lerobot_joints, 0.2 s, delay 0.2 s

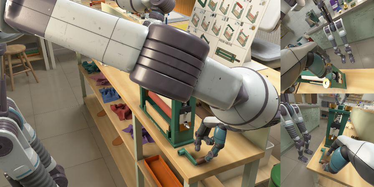R joints 83 55 -109 74 135 -72 -85, 541 -378 45, -40 0 -92, -4 100 1, 20, tips 22 30 153, 23 86 155, 8 54 93. L joints 86 36 -88 103 116 -87 -91, 504 48 238, 1 0 -100, 91 42 1, 14, tips 28 -43 151, 34 -79 154, 8 -76 153. Torso joints 561. Base. Camera 77 -1002 672, 32 82 -47, 92 -38 -4
{"right_j1.pos": 82.5, "right_j2.pos": 55.1, "right_j3.pos": -109.2, "right_j4.pos": 73.6, "right_j5.pos": 135.5, "right_j6.pos": -72.3, "right_j7.pos": -84.9, "right_grip.pos": 17, "right_thumb_x.pos": 21.7, "right_thumb_y.pos": 29.9, "right_thumb_z.pos": 153.1, "right_index_x.pos": 22.8, "right_index_y.pos": 85.9, "right_index_z.pos": 154.6, "right_middle_x.pos": 8.2, "right_middle_y.pos": 54.3, "right_middle_z.pos": 93.0, "left_j1.pos": 86.0, "left_j2.pos": 36.5, "left_j3.pos": -87.8, "left_j4.pos": 102.7, "left_j5.pos": 115.5, "left_j6.pos": -86.6, "left_j7.pos": -90.9, "left_grip.pos": 12, "left_thumb_x.pos": 28.1, "left_thumb_y.pos": -42.6, "left_thumb_z.pos": 151.4, "left_index_x.pos": 34.4, "left_index_y.pos": -78.6, "left_index_z.pos": 154.1, "left_middle_x.pos": 7.8, "left_middle_y.pos": -75.5, "left_middle_z.pos": 152.8, "t1.pos": 560.6, "forward.pos": 0.0, "left.pos": 0.0, "turn_left.pos": 0.0}

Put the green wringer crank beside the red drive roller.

{"right_j1.pos": 82.0, "right_j2.pos": 54.1, "right_j3.pos": -110.3, "right_j4.pos": 71.9, "right_j5.pos": 136.6, "right_j6.pos": -71.5, "right_j7.pos": -86.5, "right_grip.pos": 16, "right_thumb_x.pos": 21.6, "right_thumb_y.pos": 31.1, "right_thumb_z.pos": 153.0, "right_index_x.pos": 22.8, "right_index_y.pos": 83.9, "right_index_z.pos": 154.7, "right_middle_x.pos": 8.1, "right_middle_y.pos": 54.3, "right_middle_z.pos": 93.5, "left_j1.pos": 86.4, "left_j2.pos": 33.9, "left_j3.pos": -88.4, "left_j4.pos": 101.3, "left_j5.pos": 115.3, "left_j6.pos": -92.2, "left_j7.pos": -98.3, "left_grip.pos": 0, "left_thumb_x.pos": 15.1, "left_thumb_y.pos": -60.1, "left_thumb_z.pos": 145.0, "left_index_x.pos": 32.2, "left_index_y.pos": -67.8, "left_index_z.pos": 150.8, "left_middle_x.pos": 8.6, "left_middle_y.pos": -69.9, "left_middle_z.pos": 150.4, "t1.pos": 559.7, "forward.pos": 0.2, "left.pos": 0.0, "turn_left.pos": 0.0}
